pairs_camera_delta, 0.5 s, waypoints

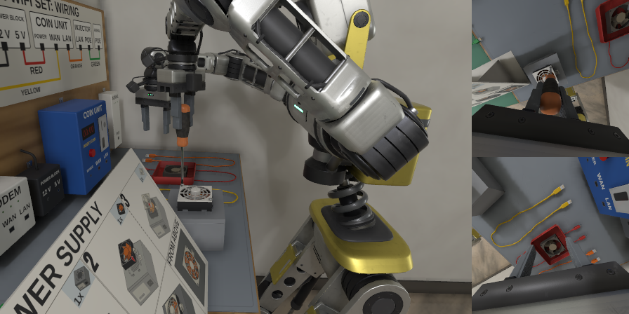R -249 -90 926, -6 94 34, -95 -16 27, 60. L -125 -82 698, -5 95 32, 53 -25 81, 29. Base. Camera 447, 6 -94 -34

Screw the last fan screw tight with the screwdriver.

R: position x=+0 y=+0 z=-1 rotation rx=-0.1 ry=-0.2 rz=-0.1 | L: position x=-2 y=+3 z=+0 rotation rx=-4.3 ry=+63.4 rz=+22.5 grip=-29 | base forward=+0 left=+0 turn_left=+0.0
